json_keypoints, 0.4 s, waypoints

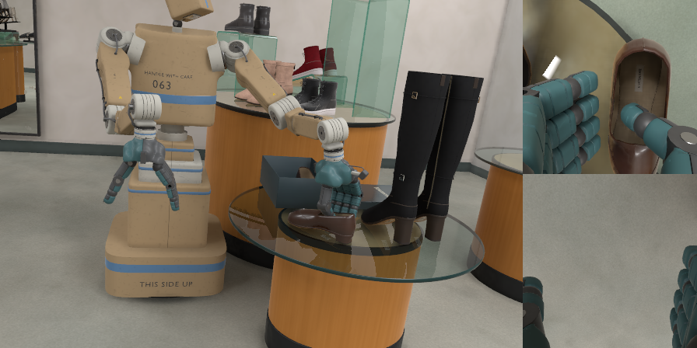R 642 -84 91, -1 0 -100, 0 100 0, 156, tips 0 -96 181, 43 93 184, 14 93 184, -14 93 184, -43 93 184. L 672 510 69, -4 20 -98, 58 -79 -19, 25, tips 0 27 180, 43 -24 183, 14 -24 183, -14 -24 183, -43 -24 183. Camera 1951 -28 548, -94 21 -27, 19 98 9
{"right": {"points": [642.2, -83.4, 210.9, 641.5, -171.9, 91.2, 641.6, 4.5, 90.6], "thumb": [0.0, -95.8, 180.6], "index": [42.7, 92.9, 183.7], "middle": [14.2, 92.9, 183.7], "ring": [-14.2, 92.9, 183.7], "little": [-42.7, 92.9, 183.7]}, "left": {"points": [677.3, 485.8, 185.9, 685.5, 492.5, 64.3, 659.3, 527.9, 72.8], "thumb": [0.0, 27.0, 180.2], "index": [42.7, -23.7, 183.2], "middle": [14.2, -23.7, 183.2], "ring": [-14.2, -23.7, 183.2], "little": [-42.7, -23.7, 183.2]}}

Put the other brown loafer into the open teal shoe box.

{"right": {"points": [642.3, -83.2, 210.9, 641.7, -171.8, 91.1, 641.8, 4.6, 90.6]}, "left": {"points": [677.6, 485.6, 185.9, 681.9, 497.5, 65.4, 663.0, 522.9, 71.6], "thumb": [0.0, 19.5, 180.2], "index": [42.7, -17.3, 183.2], "middle": [14.2, -17.3, 183.2], "ring": [-14.2, -17.3, 183.2], "little": [-42.7, -17.3, 183.2]}}
